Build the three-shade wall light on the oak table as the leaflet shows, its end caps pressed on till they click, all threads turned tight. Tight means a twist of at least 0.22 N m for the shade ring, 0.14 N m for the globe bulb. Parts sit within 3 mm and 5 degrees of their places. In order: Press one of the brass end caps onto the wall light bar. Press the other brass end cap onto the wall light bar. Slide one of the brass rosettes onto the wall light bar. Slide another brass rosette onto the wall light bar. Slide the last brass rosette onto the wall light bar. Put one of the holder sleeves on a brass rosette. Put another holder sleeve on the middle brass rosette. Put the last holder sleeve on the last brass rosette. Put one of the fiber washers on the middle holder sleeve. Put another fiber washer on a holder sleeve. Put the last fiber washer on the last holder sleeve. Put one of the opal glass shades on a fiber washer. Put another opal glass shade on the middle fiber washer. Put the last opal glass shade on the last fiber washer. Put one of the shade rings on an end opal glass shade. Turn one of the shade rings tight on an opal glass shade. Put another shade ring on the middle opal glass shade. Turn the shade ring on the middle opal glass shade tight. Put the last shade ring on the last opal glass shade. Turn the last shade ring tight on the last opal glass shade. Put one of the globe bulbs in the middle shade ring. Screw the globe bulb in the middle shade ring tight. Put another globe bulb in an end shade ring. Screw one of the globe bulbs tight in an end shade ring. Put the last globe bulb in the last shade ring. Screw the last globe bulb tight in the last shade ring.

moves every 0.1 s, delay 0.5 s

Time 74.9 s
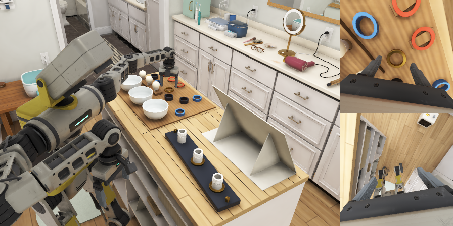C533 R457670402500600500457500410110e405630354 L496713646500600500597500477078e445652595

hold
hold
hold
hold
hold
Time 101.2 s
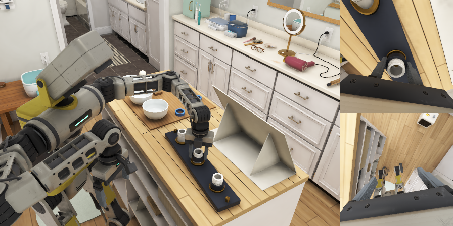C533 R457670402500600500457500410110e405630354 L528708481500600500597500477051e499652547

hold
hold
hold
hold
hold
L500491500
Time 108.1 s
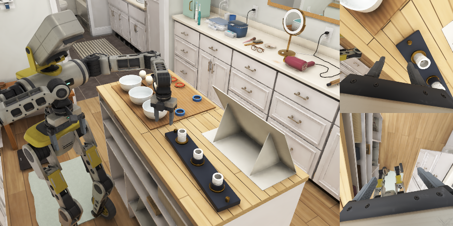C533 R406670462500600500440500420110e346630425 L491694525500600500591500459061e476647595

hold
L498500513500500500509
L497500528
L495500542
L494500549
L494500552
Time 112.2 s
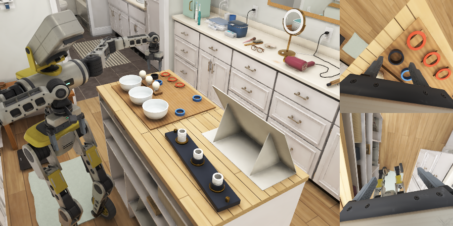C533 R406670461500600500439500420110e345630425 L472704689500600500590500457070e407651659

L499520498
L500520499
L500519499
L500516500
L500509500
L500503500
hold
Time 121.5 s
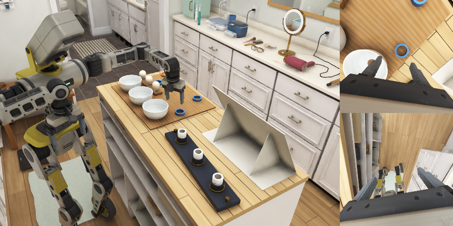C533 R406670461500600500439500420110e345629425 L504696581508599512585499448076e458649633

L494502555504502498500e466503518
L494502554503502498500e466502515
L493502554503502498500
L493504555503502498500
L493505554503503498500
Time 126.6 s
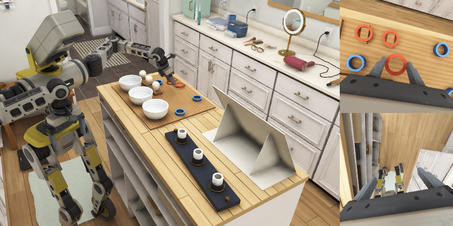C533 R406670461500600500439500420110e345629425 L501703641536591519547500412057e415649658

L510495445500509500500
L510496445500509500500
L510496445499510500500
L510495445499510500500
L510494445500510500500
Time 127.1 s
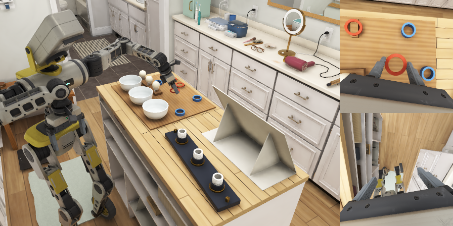C533 R406670461500600500439500420110e345629425 L507700611539591512530500405057e432649653

L510495445500510500500
L509495445500509500500
Re500500500 L509495446500509500500e527496462
L510495446499510499500
L510494445499510499500
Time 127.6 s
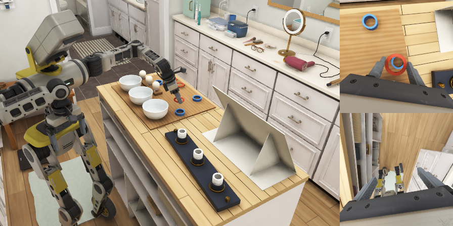C533 R406670461500600500439500420110e345629425 L512698581540591505512500401057e452649640

L509496445500510500500
L509497444500510500500
L509498445499510499500
L509499445499509499500
L510499445500509500500
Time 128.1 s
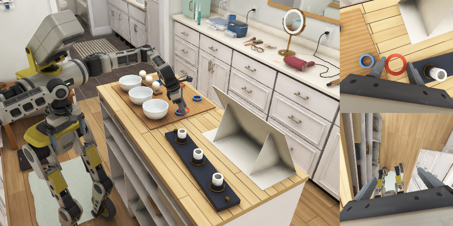C533 R406670461500600500439500420110e345629425 L517695551540591498494500400057e468648619

L510499445500510500500
L509500445499510499500
L509500446499510499500
L509500448500509499500
L509502453500508499500
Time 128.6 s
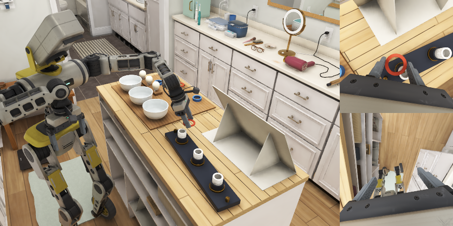C533 R406670461500600500439500420110e345629425 L522694521539591490477500403057e476648594

L507505465500506499500
L505507479499504499500
L503505491
L501502498
hold
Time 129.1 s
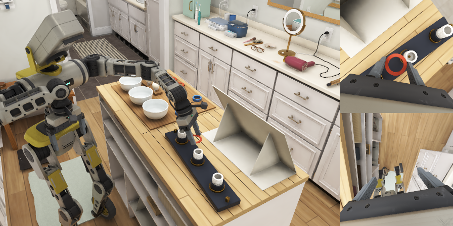C533 R406670461500600500439500420110e345629425 L527694491536592484459500409057e474648564

hold
hold
hold
hold
L501504500
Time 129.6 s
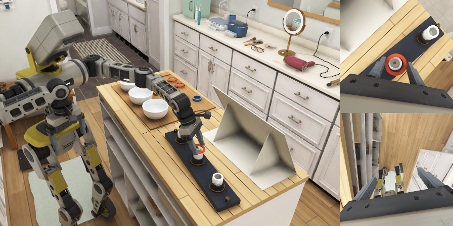C533 R406670461500600500439500420110e345629425 L529696480536591480453499412057e468649551

L501508500
L500510500
L500511500
L500516500
L500520500
L500514500
hold
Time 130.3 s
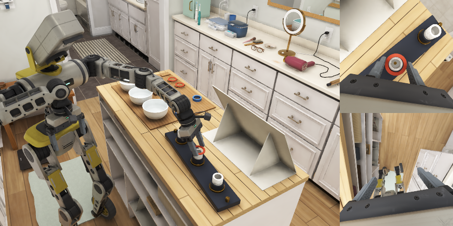C533 R406670461500600500439500420110e345629425 L529698480536591481454499411057e468649551

hold
L500500500501500501510
hold
L500500500500500500500
hold
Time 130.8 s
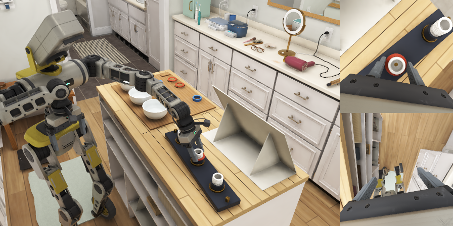C533 R406670461500600500439500420110e345629425 L529706480536591481454500411057e468653551

hold
hold
L500489500
L500477502
L500471511500498500500
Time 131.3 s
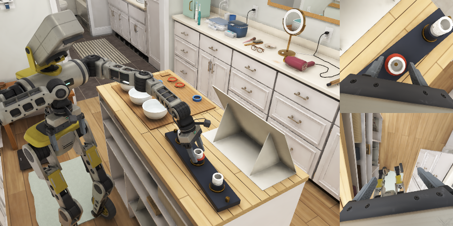C533 R406670461500600500439500420110e345629425 L529706480536591481454500411067e468653550

L499474523501496501509
L497485538501493503500
L495495550501490504500
L495500557501489504500
L495501558501490504500
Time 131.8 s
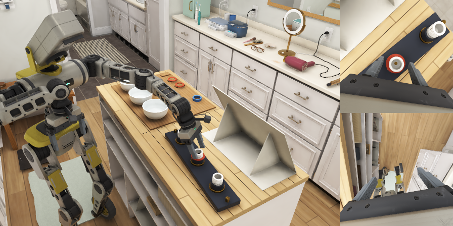C533 R406670461500600500439500420110e345629425 L529699481536591481454500411067e468651551

L495501557502490504500
L495501557502489504500
L495501557501489505500
L495502557500489505500
L495504557501489504500
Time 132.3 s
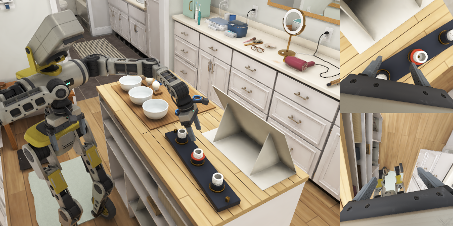C533 R406670461500600500439500420110e345629425 L527694505534593488468499405076e476647573

L495505556501489504500
L495506556500489504500
L495507556500489504500
L494507556500490505500
L494506555500490505500
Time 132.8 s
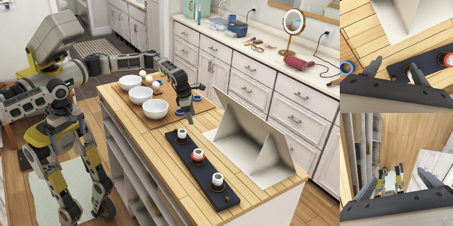C533 R406670461500600500439500420110e345629425 L524694536529596496488499401076e475648600

L495506555500489504500
L495507556500489504500
L495507556500490504500
L495506555500490504500
L495506555499489504500
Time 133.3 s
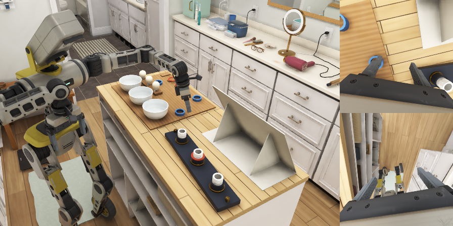C533 R406670461500600500439500420110e345629425 L521698567522598501508499400076e467649622

L495507555499489503500
L495507555499489503500
L494506555499489504500
L494506555499490504500
L495506555499490503500e487502510
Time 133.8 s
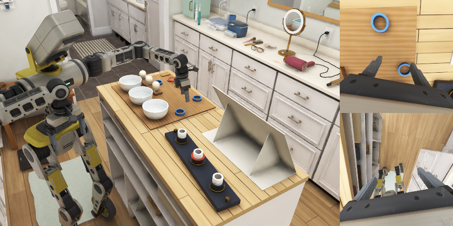C533 R406670461500600500439500420110e345629425 L519701597514599504528500404076e455649637

L495506555498489503500e489502508
L495506554498489503500e493501506
L495506552499490503500e497500503
L496506547499491503500e501501500
L497504536499493502500
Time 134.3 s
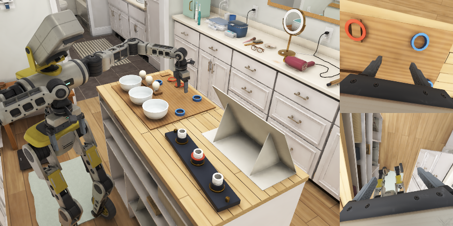C533 R406670461500600500439500420110e345629425 L516705627507600503547500412076e444648646

L498503523499496501500
L499501511500498500500
hold
hold
L500500500
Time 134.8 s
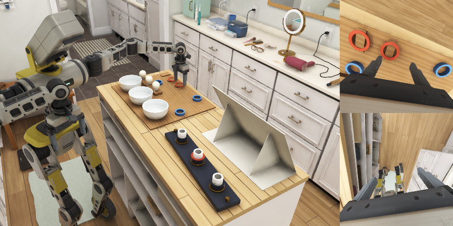C533 R406670461500600500439500420110e345629425 L513708655501600500562500422076e441649648

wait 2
L500508501
L501517503
L501520502
L500517501
L500510500
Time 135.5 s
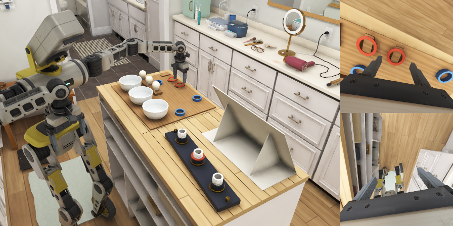C533 R406670461500600500439500420110e345629425 L513708659501600500565500424076e441649648

hold
hold
L500500500500500500470
hold
hold
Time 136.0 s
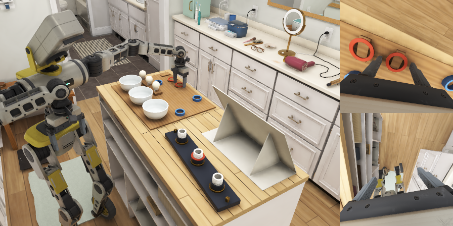C533 R406670461500600500439500420110e345629425 L513716660500600500565500424076e443649647

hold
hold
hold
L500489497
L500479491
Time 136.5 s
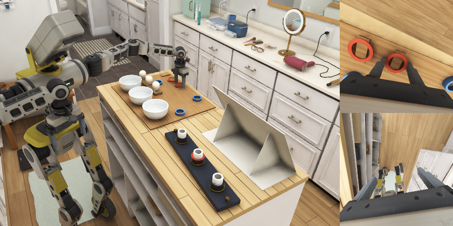C533 R406670461500600500439500420110e345629425 L513717660501600500565500424056e443649647

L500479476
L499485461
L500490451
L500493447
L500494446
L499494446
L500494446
